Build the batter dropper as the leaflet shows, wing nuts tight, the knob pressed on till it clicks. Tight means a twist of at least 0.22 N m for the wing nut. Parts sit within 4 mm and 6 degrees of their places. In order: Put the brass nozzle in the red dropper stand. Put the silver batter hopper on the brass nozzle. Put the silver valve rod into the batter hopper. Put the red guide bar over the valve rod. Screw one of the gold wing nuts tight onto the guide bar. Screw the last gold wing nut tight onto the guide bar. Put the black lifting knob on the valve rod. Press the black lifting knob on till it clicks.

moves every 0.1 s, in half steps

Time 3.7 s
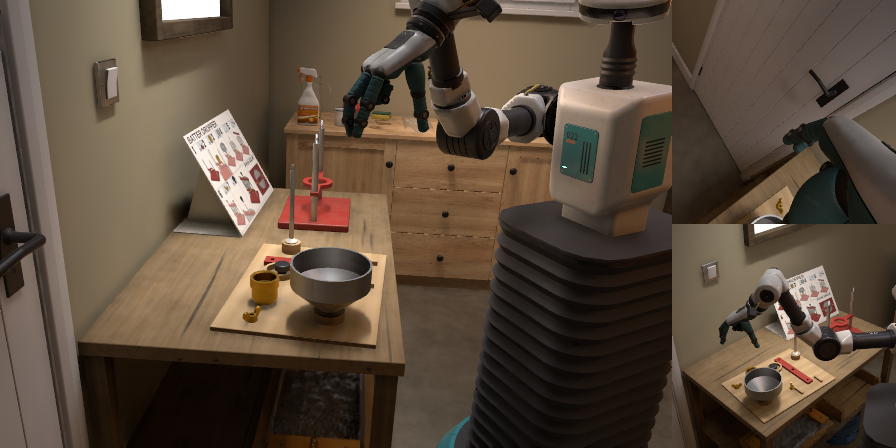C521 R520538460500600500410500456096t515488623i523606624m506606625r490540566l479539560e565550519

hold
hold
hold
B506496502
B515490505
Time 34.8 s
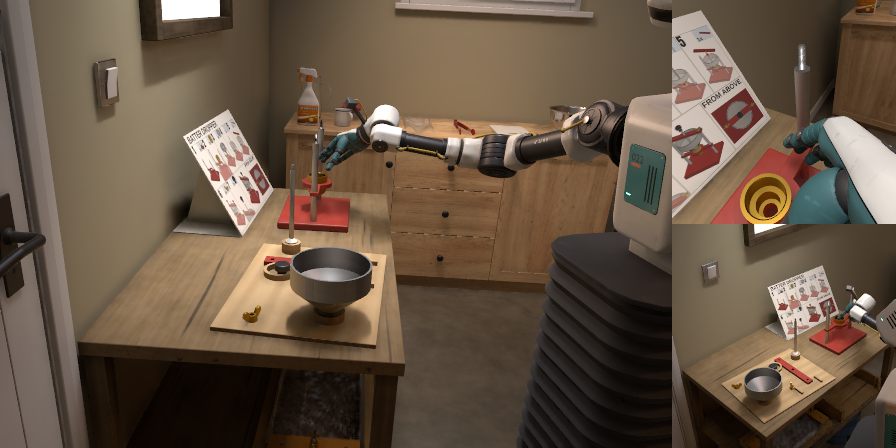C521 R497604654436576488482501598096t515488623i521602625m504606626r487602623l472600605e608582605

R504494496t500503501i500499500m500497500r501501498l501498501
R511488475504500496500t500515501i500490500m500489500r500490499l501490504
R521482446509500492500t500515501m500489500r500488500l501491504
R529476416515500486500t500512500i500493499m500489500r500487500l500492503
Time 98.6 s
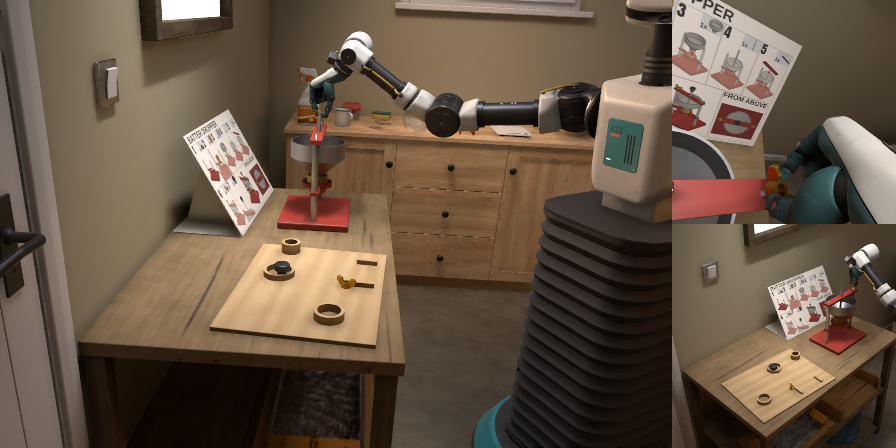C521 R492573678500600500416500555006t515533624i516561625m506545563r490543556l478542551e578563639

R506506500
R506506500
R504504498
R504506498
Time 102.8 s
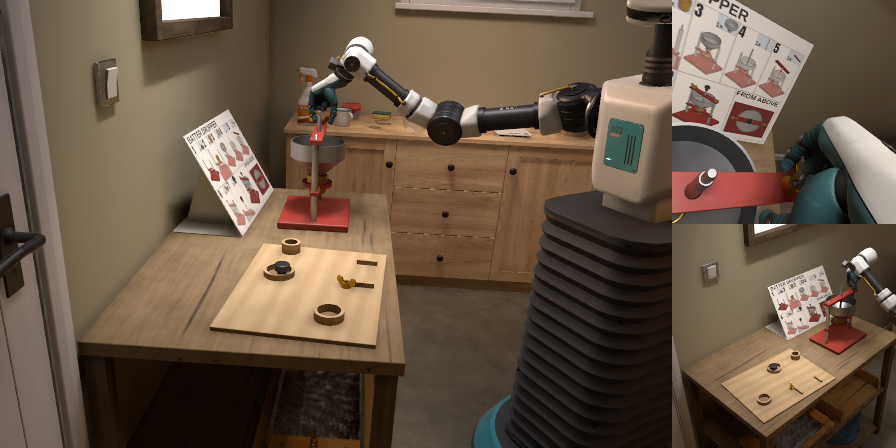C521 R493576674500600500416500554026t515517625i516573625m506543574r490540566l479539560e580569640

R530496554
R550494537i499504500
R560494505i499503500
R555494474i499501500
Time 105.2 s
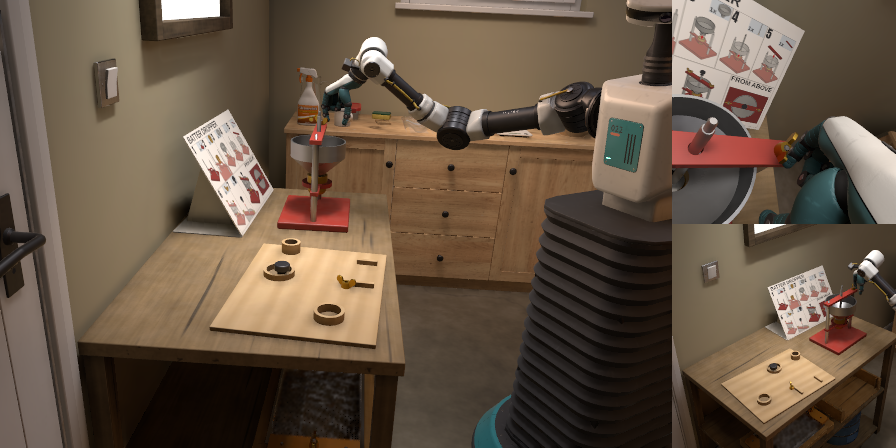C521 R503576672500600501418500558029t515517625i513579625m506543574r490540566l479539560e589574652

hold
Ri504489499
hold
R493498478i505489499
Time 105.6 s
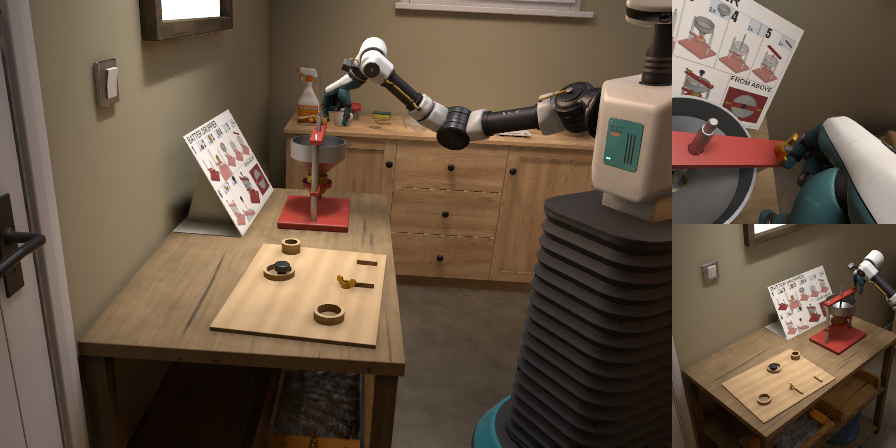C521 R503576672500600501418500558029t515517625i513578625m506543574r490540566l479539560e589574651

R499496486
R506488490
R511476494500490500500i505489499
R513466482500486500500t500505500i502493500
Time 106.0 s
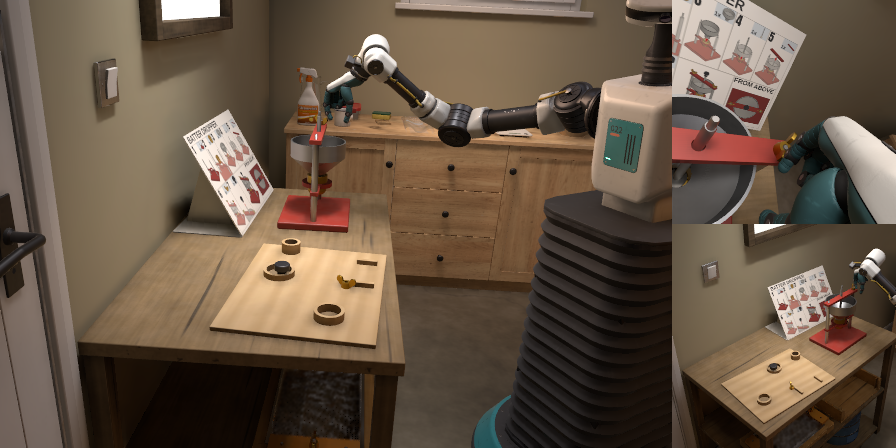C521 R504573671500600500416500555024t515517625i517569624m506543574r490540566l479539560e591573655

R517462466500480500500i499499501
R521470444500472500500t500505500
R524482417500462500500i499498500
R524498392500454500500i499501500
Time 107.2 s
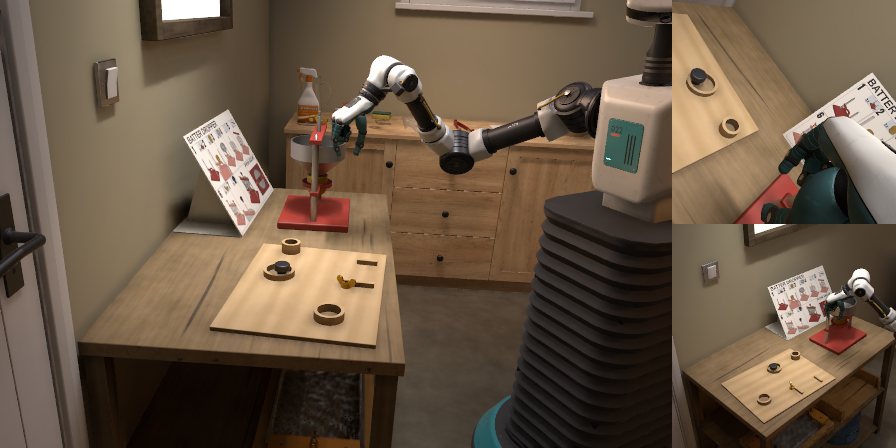C521 R511584610500600501406500465019t515523625i515570626m506544574r490540566l479539560e589589640

R498560385500448500500
R497562390500450500500
R497566390500450500500
R498568388499450501500
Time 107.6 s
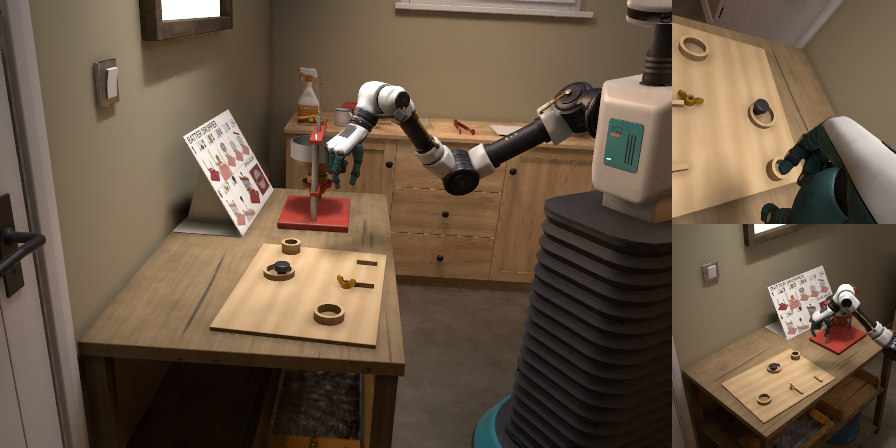C521 R509600584500600501428501431019t515523625i515570626m506544574r490540566l479539560e587598620

R499568390499450501500
R501568391500450500500
R502566392500450500500
R505566392500448500500
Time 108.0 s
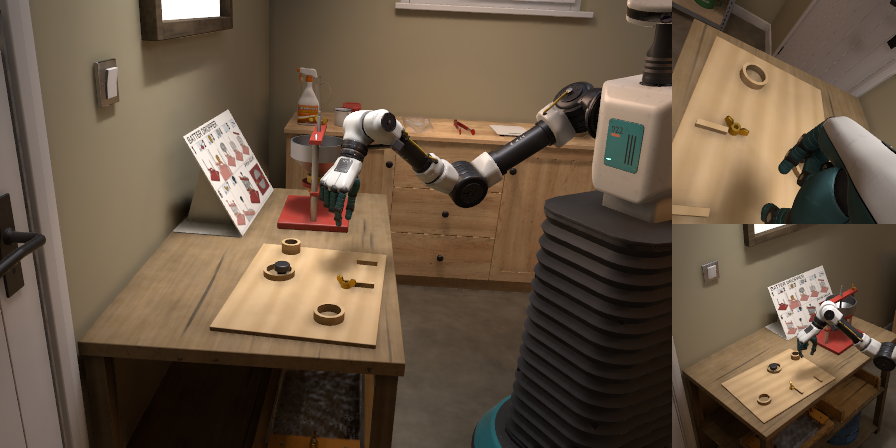C521 R509615561500600500457501410019t515523625i515570626m506544574r490540566l479539560e587600601

R509564390499448501500
R513560396499452501500
R513552407500458503500
R511538427501466501500
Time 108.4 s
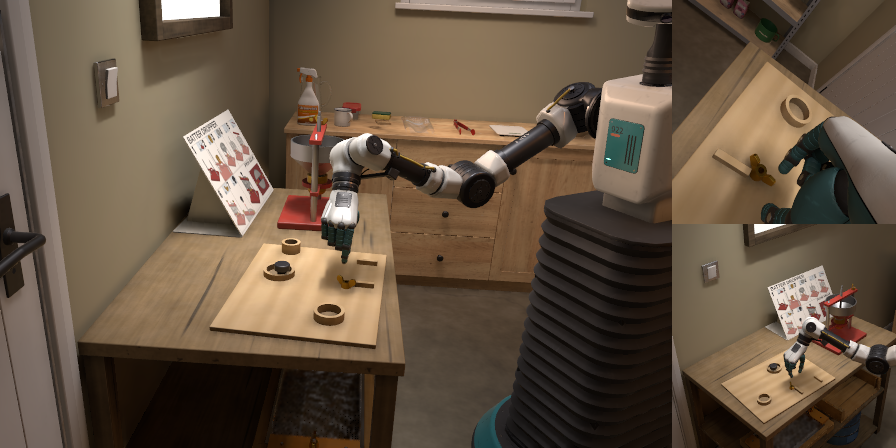C521 R511628541500600501489501401019t515523625i515570626m506544574r490540566l479539560e586595585

R510524450500476500500
R508512473499488501500
R505504488499494501500
hold
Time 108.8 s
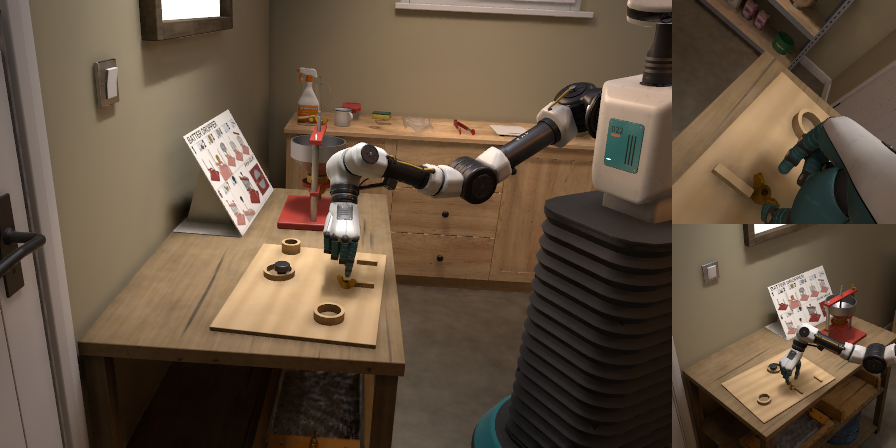C521 R512631535500600500498500400019t515523625i515570626m506544574r490540566l479539560e585591579

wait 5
R501496501
hold
hold
hold
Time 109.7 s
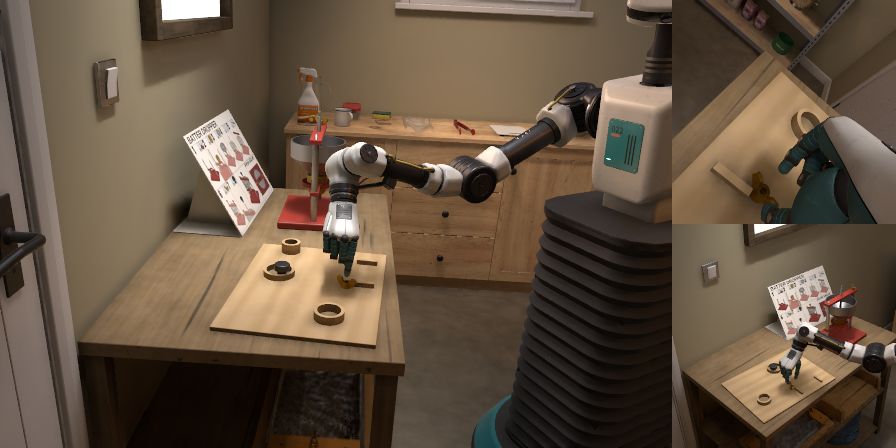C521 R511630536500600500498500400019t515523625i515570626m506544574r490540566l479539560e585590579

R504510498500502500500
R503526497
R504536496
R503532497t500501500i500499500
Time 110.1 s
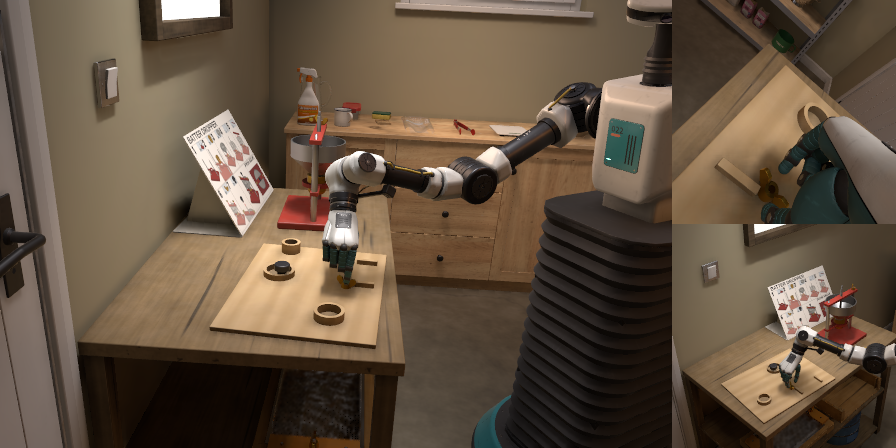C521 R511635535500600500497500400019t515523625i515570626m506544574r490540566l479539560e585591579

R504524498t500505499i500495499m500500499r500500499l500500499
R503514500t500504500i500496500m499500500r500500501l501500500
R503504500t500504499i500496499m499500500r500500499
Rt500499500i500501500m500500501r500500501
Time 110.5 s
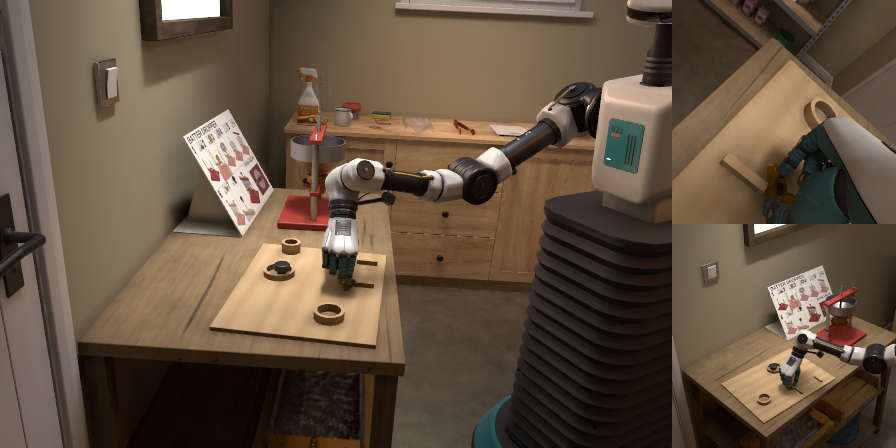C521 R511640535500600500497500400013t515527624i515566625m506543574r490540566l479539560e585591579

Rt500503499i500496499m501500500r500500499l500500499
Rt500506499i500494499m500500497r500500497l500500498
Rt500508498i501491498m500500497l500500497
Rt500507499m500500497r500500497
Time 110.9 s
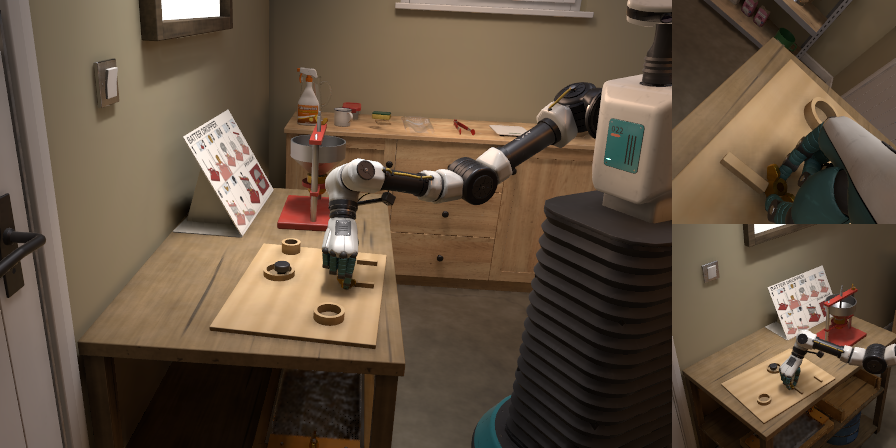C521 R511640535500600500497500400006t515531623i516562624m506543571r490540563l479539557e585591579

Rt501506499i501494499m500500497r500500497l501501497
R504494498m500500497r500500497
R504486498t501506499i501494499m500500497r500500497l501501498
R504476498t501507498i501493498m500500497r500500497l500500498
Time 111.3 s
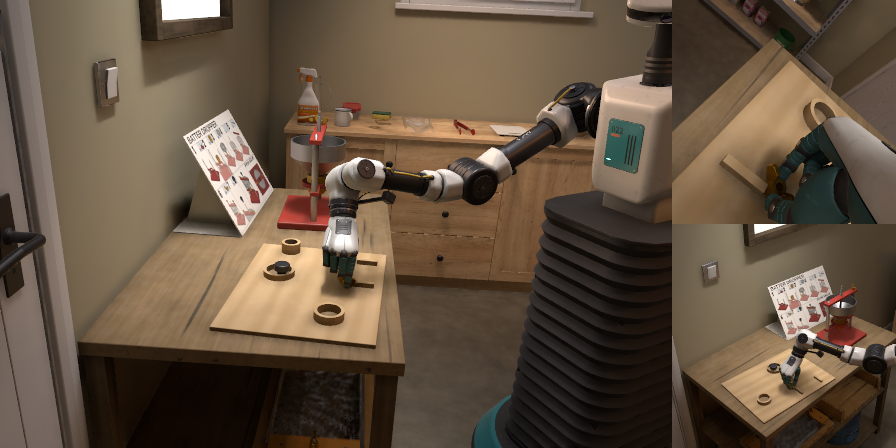C521 R511638535500600500497500400006t516532624i516561625m506543567r490540560l479540554e586591579

R503462500t500508498m500500497l500500498
R503454500m500500497r500501498l500500498
R503458500l500501498
R503468500i501492498m500501498
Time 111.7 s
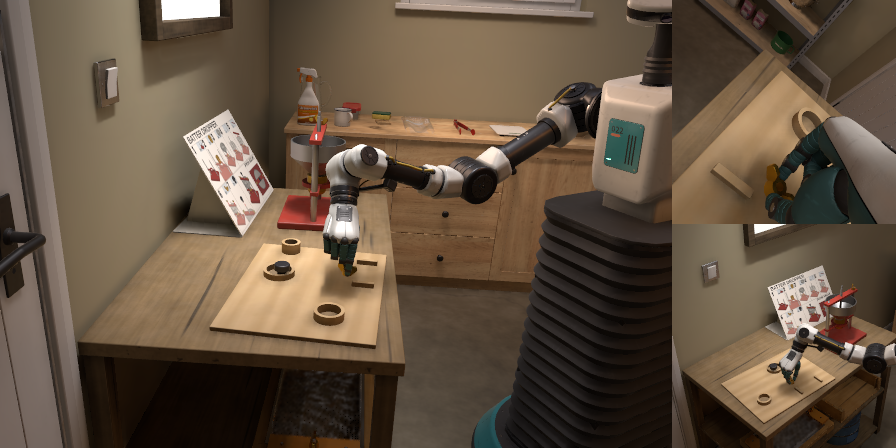C521 R511631535500600500497500400005t515532623i516561625m507544564r491541557l479541552e585591579

R503482500r499501499
hold
hold
R497480524500504500500t501508498r500502499l500501500
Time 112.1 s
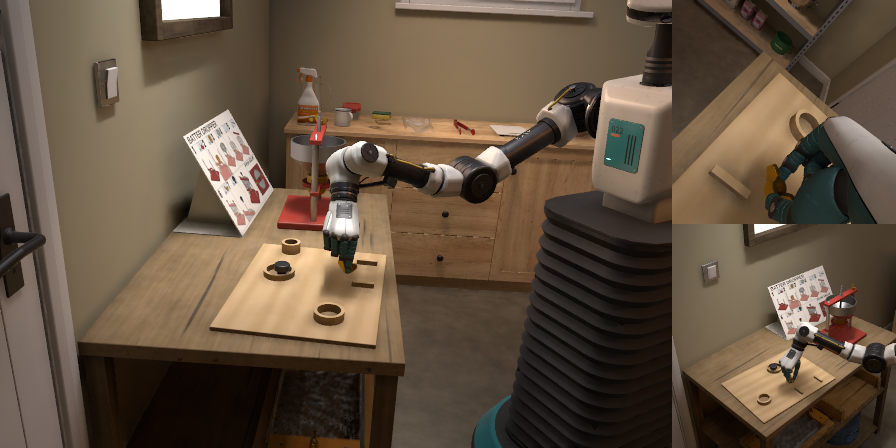C521 R511630535500600500497500400006t515532623i516561625m507544563r490542557l479541551e585590579

R489460552500510500500
R480442576500516500500
R479432586500520500500
R478422593500522500500
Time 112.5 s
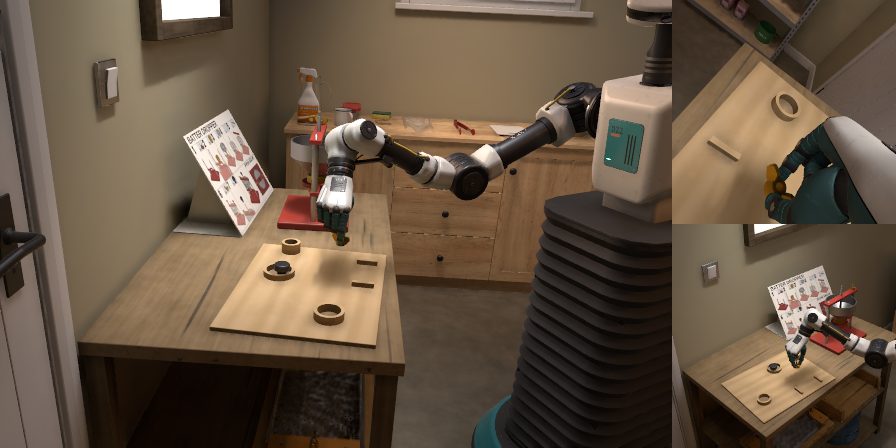C521 R507618551500600500485500401005t516532624i516561625m507544563r490543556l478542551e583591588

R478416593500524500500
R476408593500528500500
R478408590500530500500
R480408592500532500500
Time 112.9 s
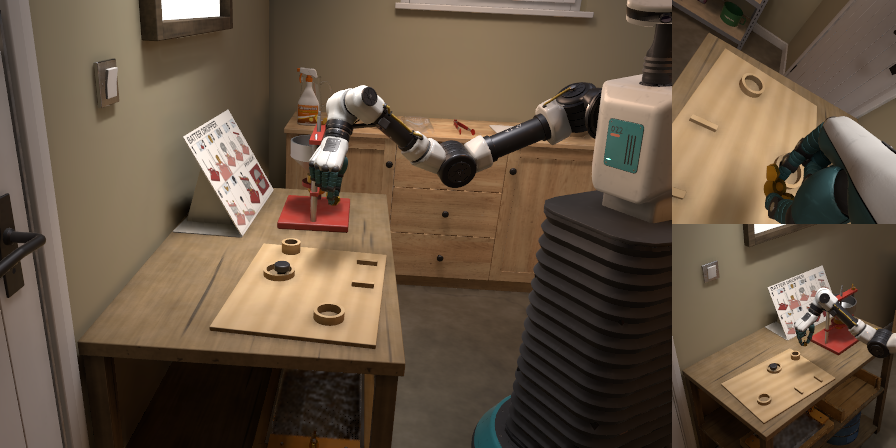C521 R502602568500600500468500405005t516532624i516561625m507544563r490543556l478542551e579587601

R480410595500534500500
R480414597500536500500
R480418600500538500500
R481426606500542500500
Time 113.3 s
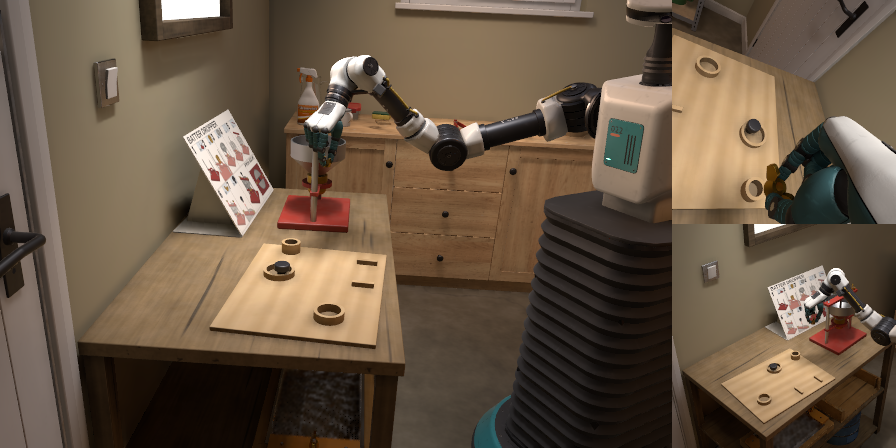C521 R497583591500600499442499418005t516532624i516561625m507544563r490543556l478542551e575579613

R482434610500544500500
R481446614500544500500
R481456617501544501500
R483468609501540501500
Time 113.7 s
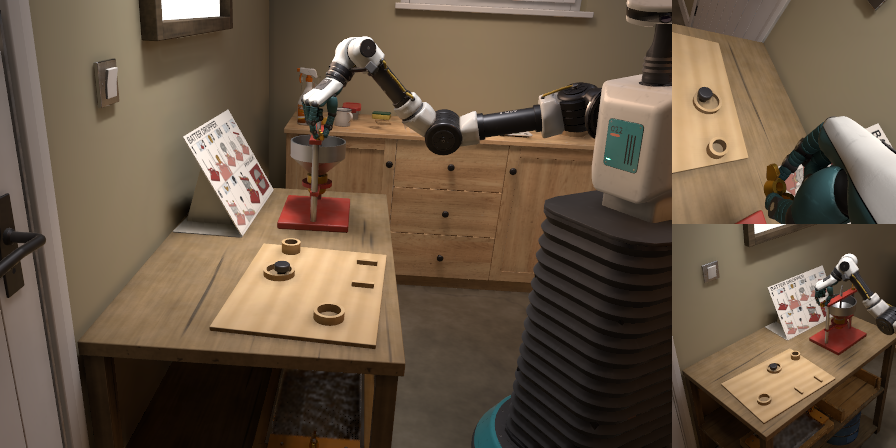C521 R492574616500600499420499441005t516532624i516561625m507544563r490543556l478542551e575572624

R487478593501534501500
R491486567500526500500
R497492543500516500500
R500494518501508501500
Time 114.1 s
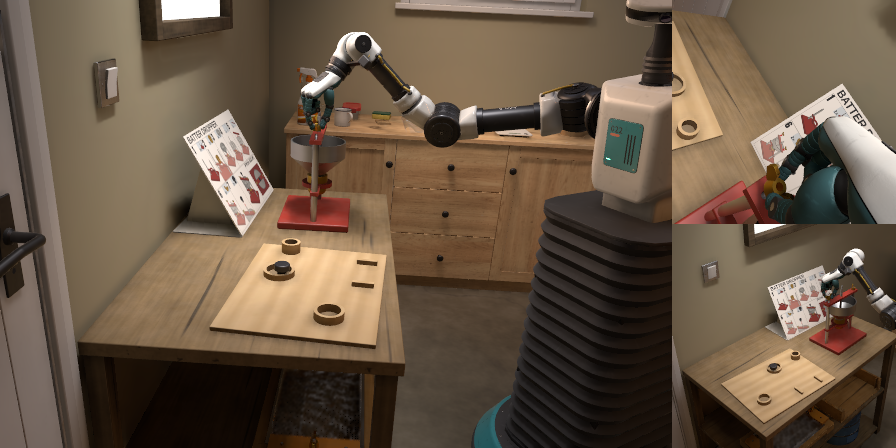C521 R490572628500600499411500454005t516532624i516561625m507544563r490543556l478542551e575568629

hold
R504496498
hold
hold
hold
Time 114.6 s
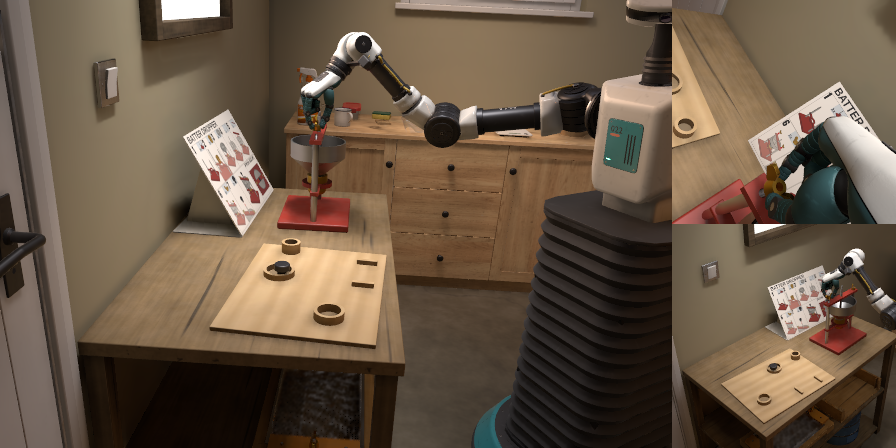C521 R490572629499600500411499455005t516532624i516561625m507544563r490543556l478542551e576568629

hold
R505496497
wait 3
R503498500
R501500499
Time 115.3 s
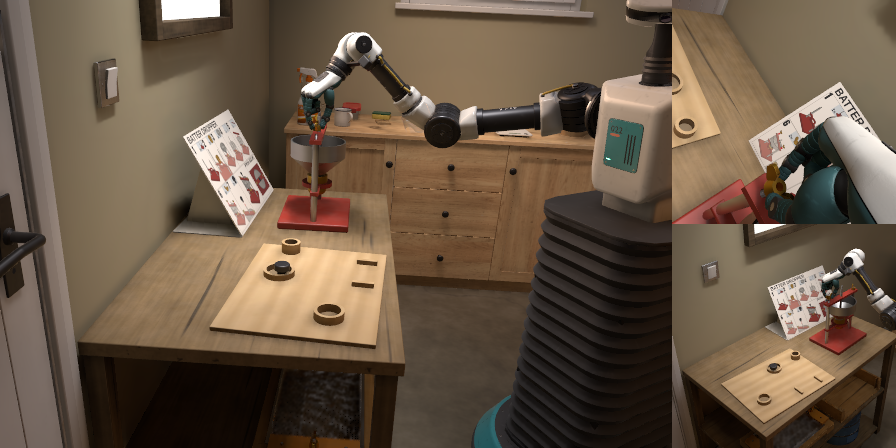C521 R490572629499600500411499455005t516532624i516561625m507544563r490543556l478542551e576568629

R501502499500500497500
R501504499
R503504500
R504504498
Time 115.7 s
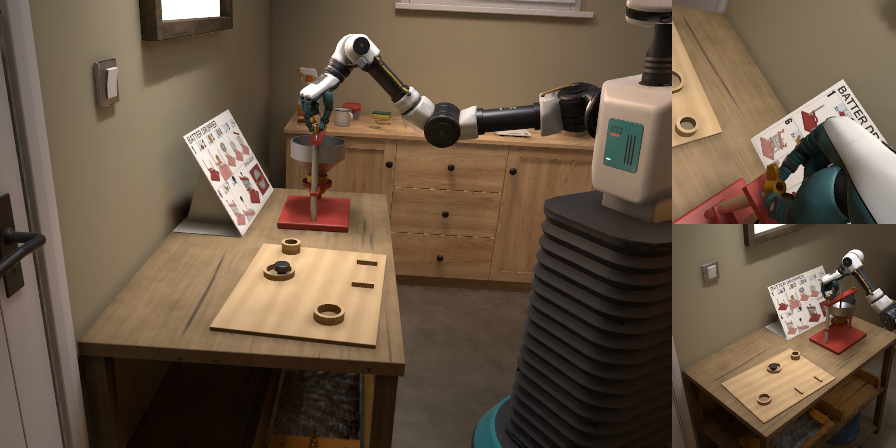C521 R490574629501600500411501455005t516532624i516561625m507544563r490543556l478542551e575568629

R504506498
R504506498
R503506500
R503506500
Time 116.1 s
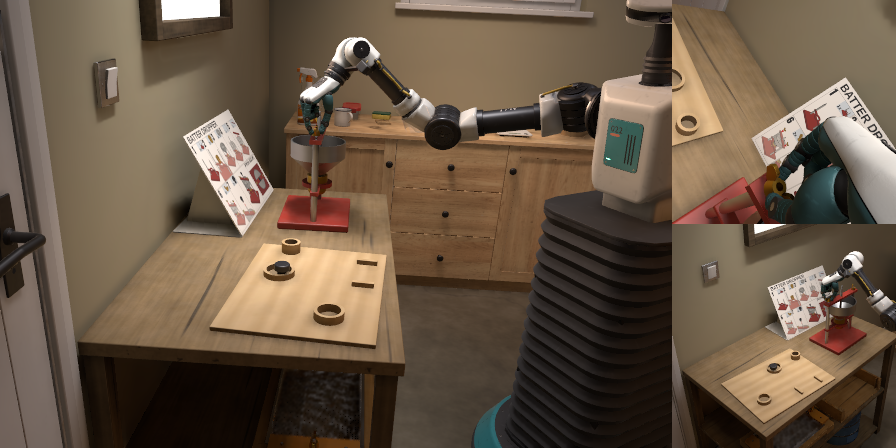C521 R490575629501600500411501455005t516532624i516561625m507544563r490543556l478542551e576569629

R504506498
R504506498
R504506498
R504508498
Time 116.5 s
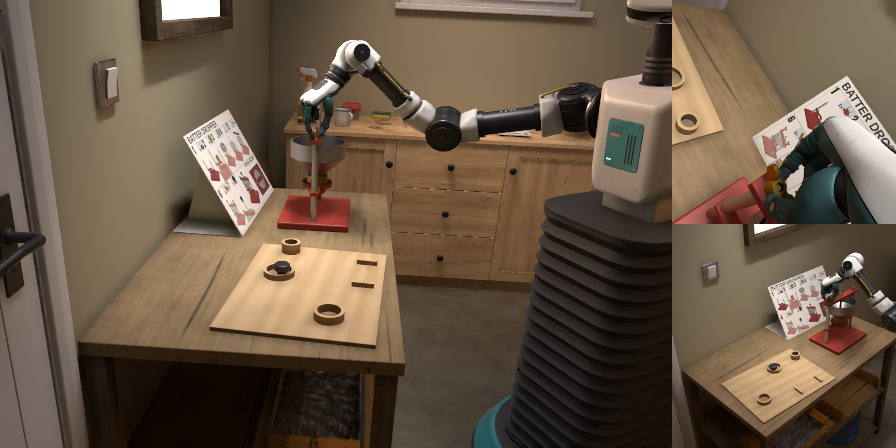C521 R490577629500600500411500455006t516532624i516561625m507544563r490543556l478542551e577571630

R503496500
hold
hold
hold
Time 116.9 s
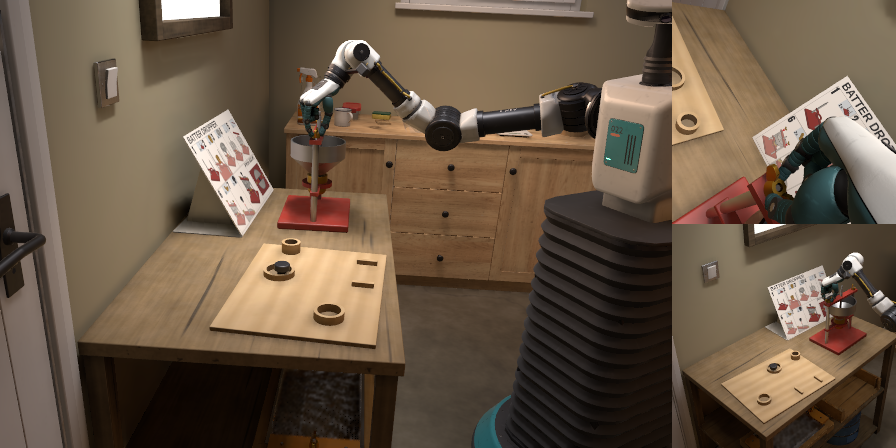C521 R490577629501600500411500455006t516532624i516561625m507544563r490543556l478542551e576570630

hold
hold
R511492502t501506498i501494498
R517486505501500501500t500502500i500498500
R512486516t500498500i500500499
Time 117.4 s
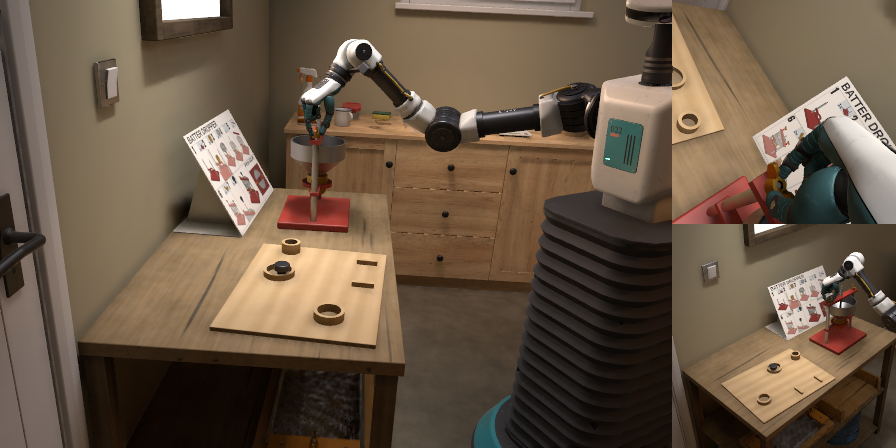C521 R491576629500600500411500455005t516534623i515564626m507544563r490543556l478542551e577571631

R507490531t500494501i500500499
R518492543t500492500i501501499
R534494543t500486501i501511500m500501503r500498503l501498502
R551496524i500513500m500500506r500497504l500499503
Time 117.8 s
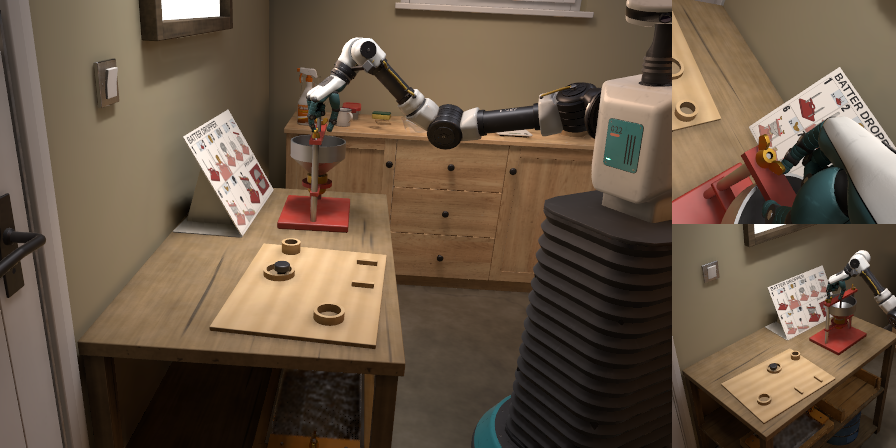C521 R494575636500600500411500455017t516525624i516571625m507545564r490543557l478541552e580571638

R558496495i500509500m500500506r500498506l500498505
R548496465i500503500m500500506
R527496446t499498500i500499500m500499505
R495498442i501498500m500499504r500500502l501500502
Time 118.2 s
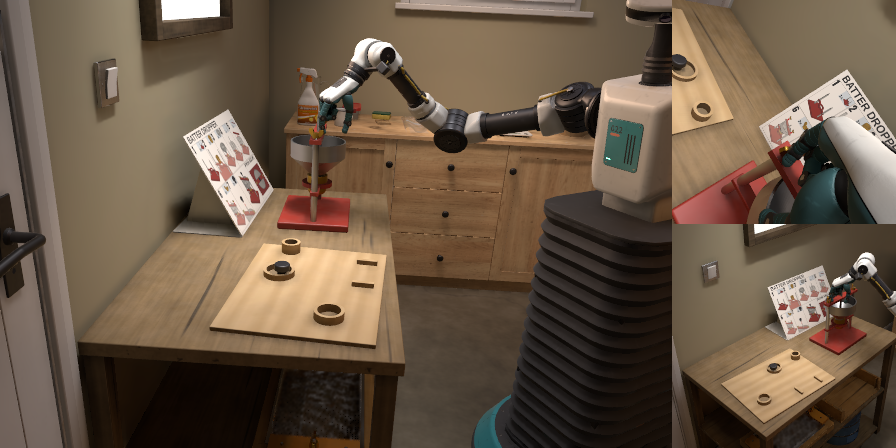C521 R502575631500600501411500455029t515517625i514579625m507544573r490540563l478539557e586575647

R467498449i501498500r500500502
R449498476r500500502l500500502
R445498505r500500502l500500502
R462498536
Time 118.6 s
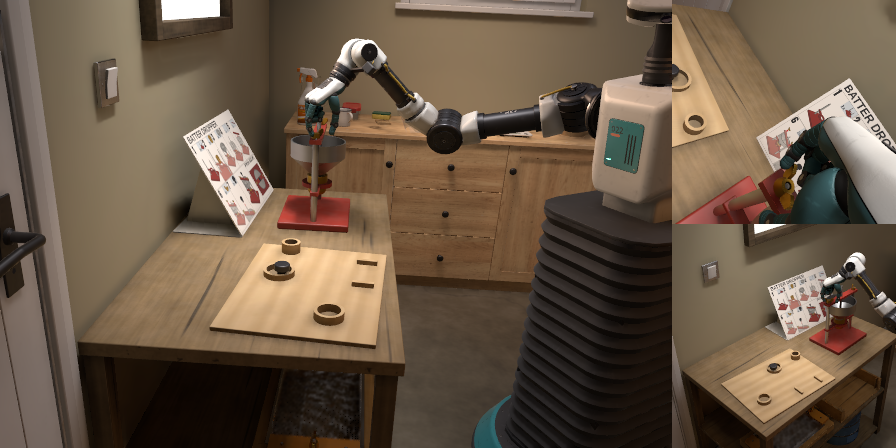C521 R492576628501600500411501455028t515517625i516576625m507543574r490540565l478539559e578573633

R487496553r500500501
R519496554
R541494542
R555496514i499498500
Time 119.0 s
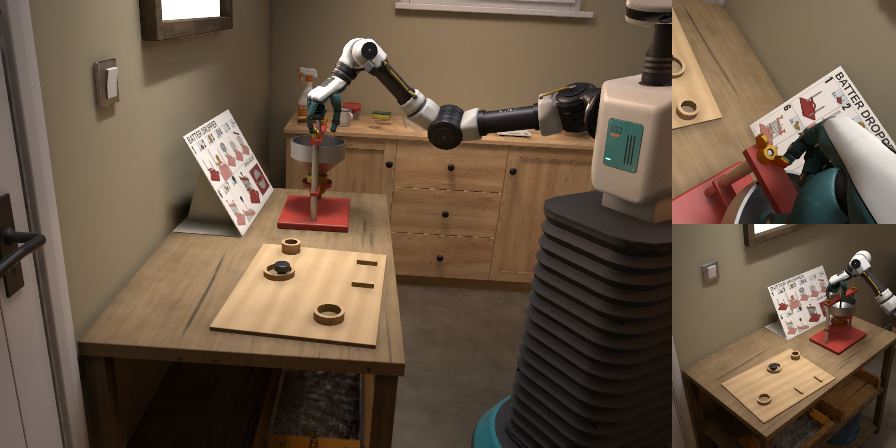C521 R496576638500600500411500455031t515517625i515581625m507543574r490540566l478539559e581571639

R557496484i499496500
R543496455i500495500
R518496441i501494500
R484498443
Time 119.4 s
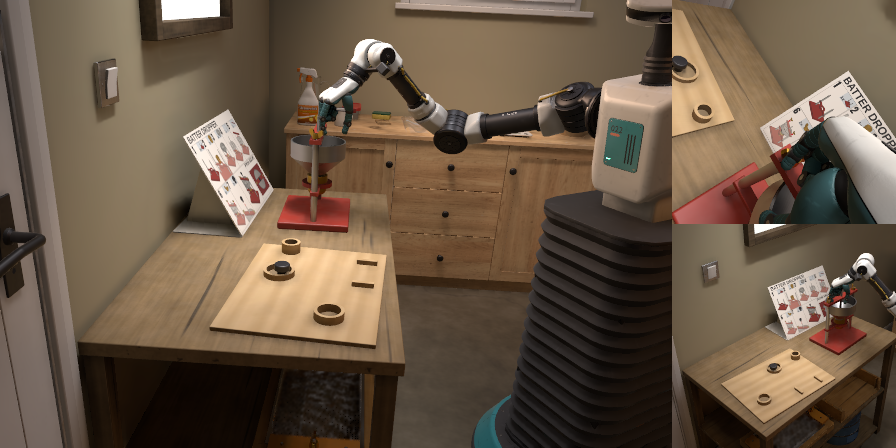C521 R502575630500600501411500455028t515516625i514575625m507543574r490540566l478539559e586576646

R461500457i501498500
R448500486i501501501
R450498517i500503501
R470496543i500504501
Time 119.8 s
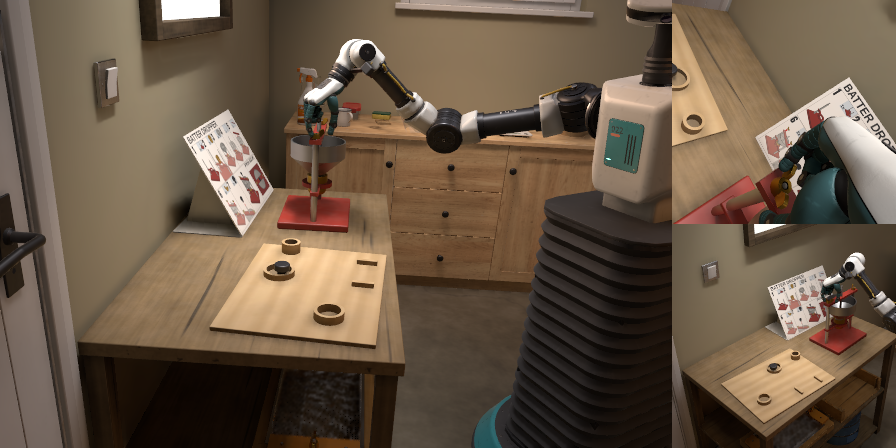C521 R491576629501600500411501455027t515517625i516574626m507543574r490540566l478539559e578572632

R498496557i500504500
R527496551
R549494535i499501499
R560494502
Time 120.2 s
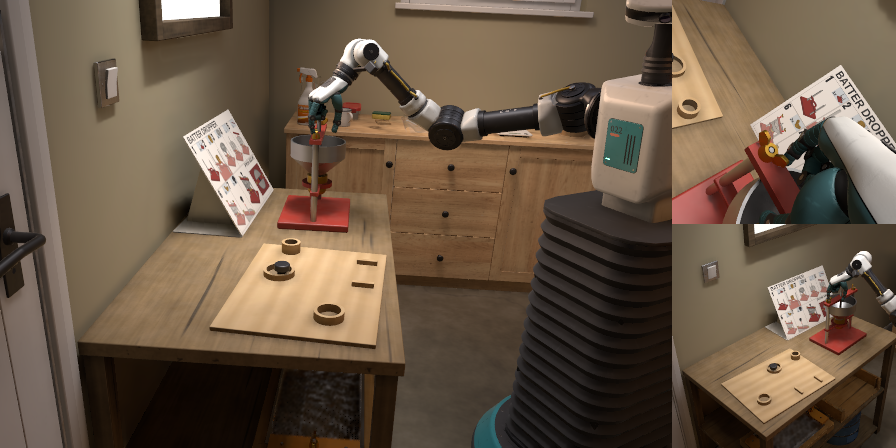C521 R497576638500600500411500455031t515517625i515581626m507543574r490540566l478539559e581572641

R557496473i499496499
R532498449
R505496440i501495500
R474498448i502497500
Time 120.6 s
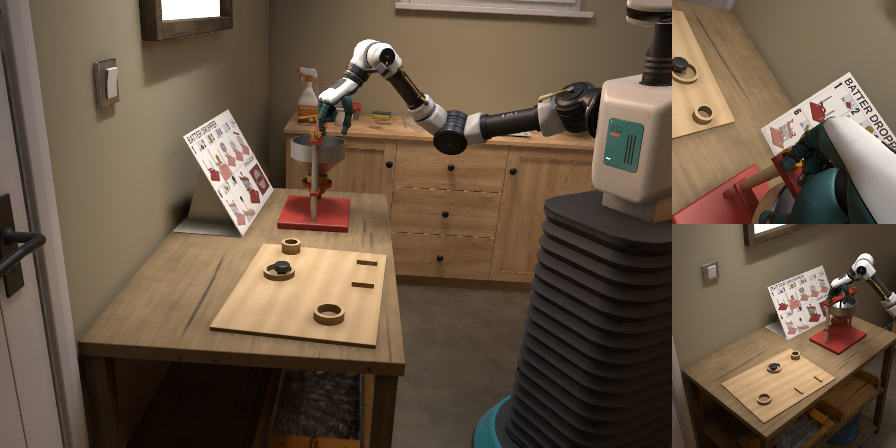C521 R502576630500600500411500455028t515516625i514576625m507543574r490540566l478539559e585576645

R454500467
R449500497
R455498527i500503501
R480496549i500504501
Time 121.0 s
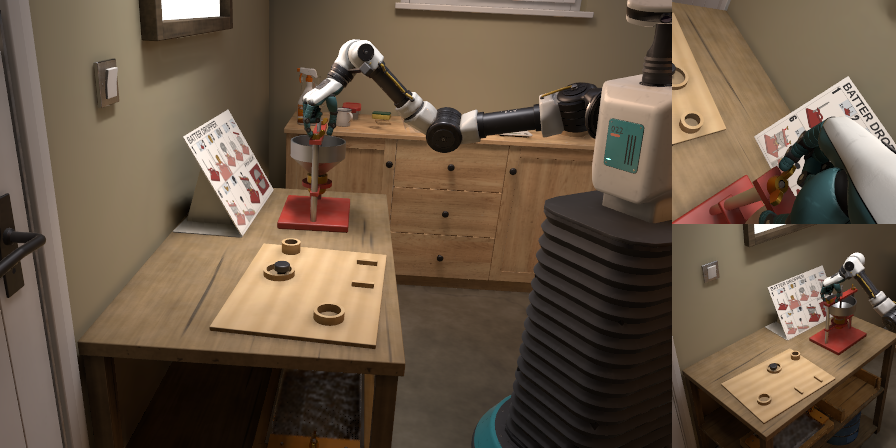C521 R491576630501600500411501455028t515516625i516575625m507543574r490540566l478539559e578572632

R509496556i499504501
R537496546
R554494527i499500500
R555494501
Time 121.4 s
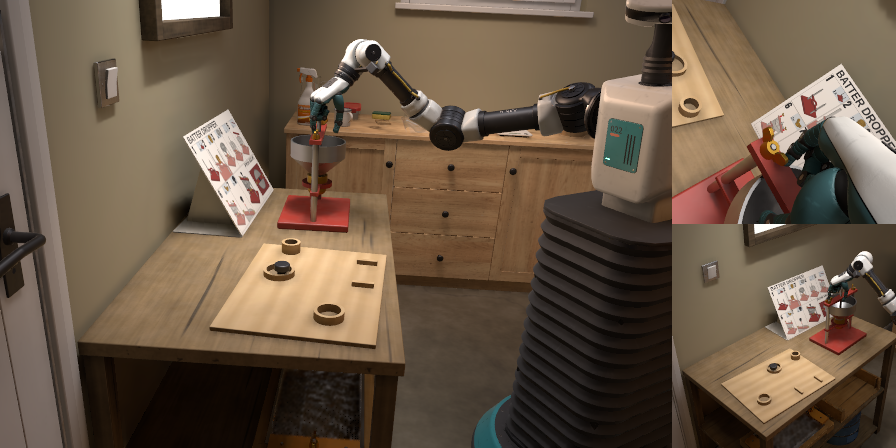C521 R496576638500600500411500455031t515517625i515581626m507543574r490540566l478539559e583572643

R547496480i500496499
R532498470i501494499
R519496469
R514496467i503490500
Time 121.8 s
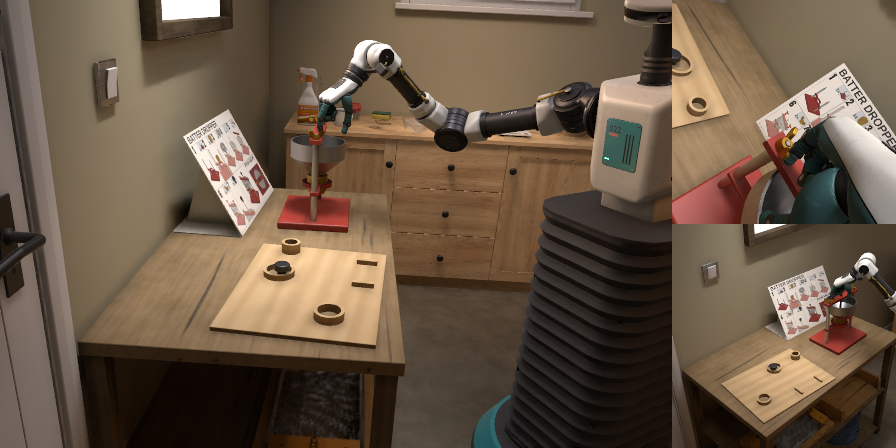C521 R502576636500600501410500457032t515516625i513583625m507543574r490540566l478539559e588575650

R512496465i503489500
R511496470i504489500
Ri504489500
Ri504488500
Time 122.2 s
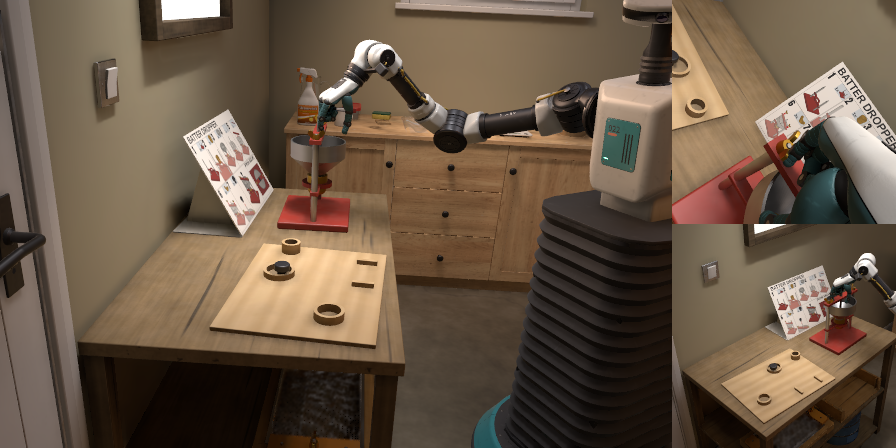C521 R502576635500600501409500459031t515516625i513580625m507543574r490540566l478539559e587575649

hold
Ri505488499
Ri505487499
R510496480
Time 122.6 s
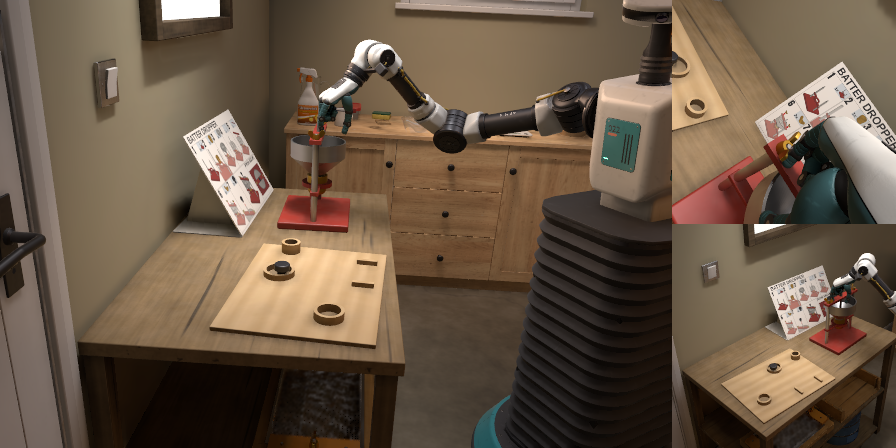C521 R502576635500600501409500459030t515516625i513579625m507543574r490540566l478539559e587575649

R506492490i505487499
R504482496i506487499
R500468497497492500500t500498500i506491499
R493464481491498498500t500497500i504499500
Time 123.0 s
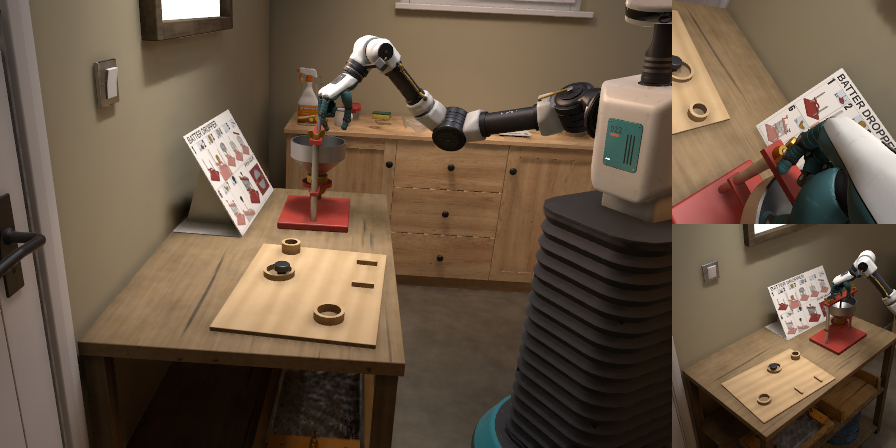C521 R502573634500600500410500457025t515516625i518569625m507543574r490540566l478539559e585574647

R485466460487506494500i500507501
R476490433480514490500i497510501
R474512409472522489500i496509501
R474538397470526489500
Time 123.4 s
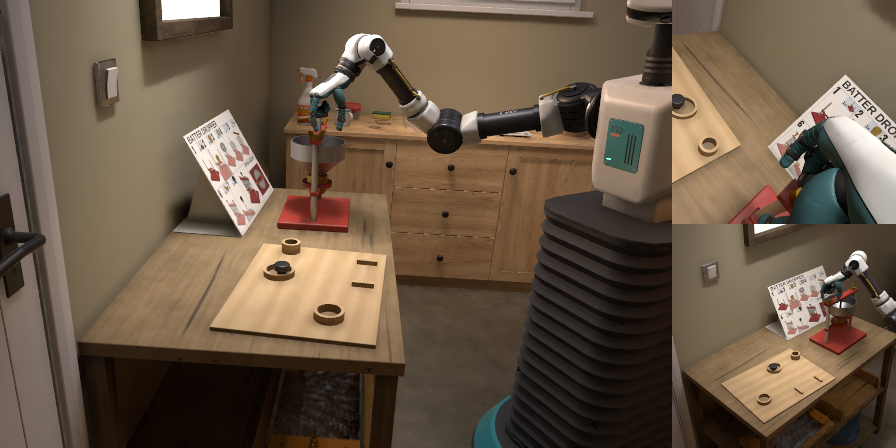C521 R496572619506598482405500468033t514514625i516579626m507543574r490540566l478539559e579573634

R475556392470526492500
R476574395470526495500
R477582399471526496500
R479588403471526496500
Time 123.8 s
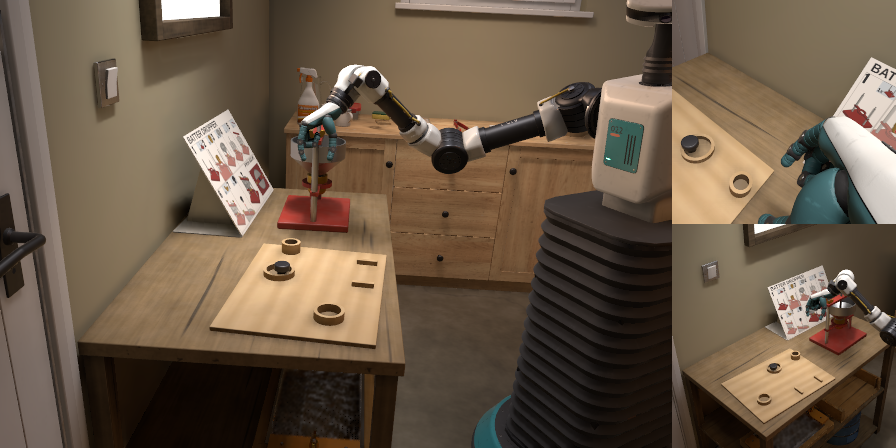C521 R491588597506592461401500486033t515513625i515580626m507543574r490540566l478539559e580584625

R479590403472526499500
R479590403473528500500
R480588405473528500500
R482588400472530502500
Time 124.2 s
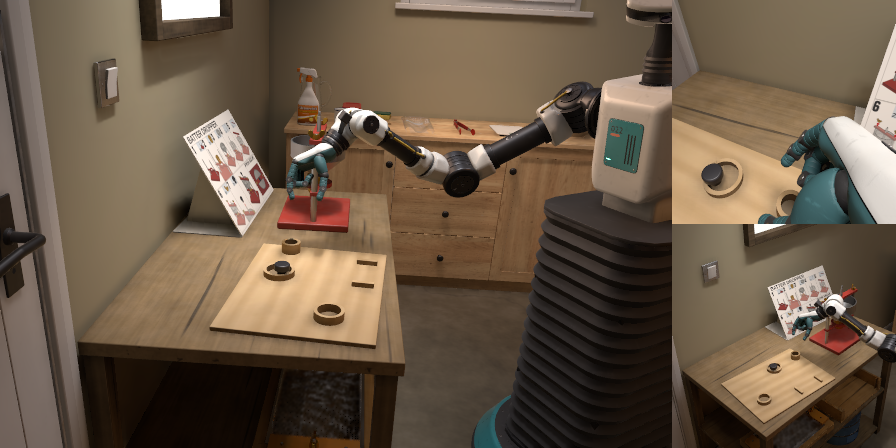C521 R486605578499584445400500503033t515513625i515580626m507543574r490540566l478539559e585597613

R482584400472530504500
R483574405473530506500
R487562413476528506500
R491546433482522505500
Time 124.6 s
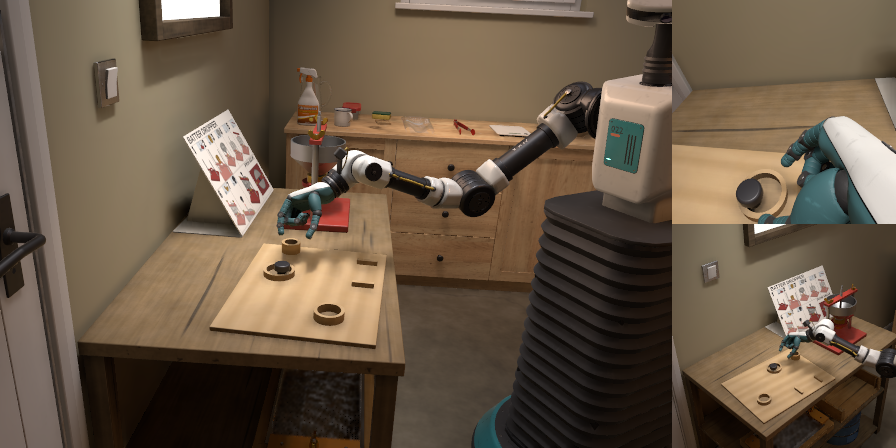C521 R481622556482570431403500526033t515513625i515580626m507543574r490540566l478539559e591605598

R496528453488514505500
R499512475495508503500
R501500490499504501500
hold
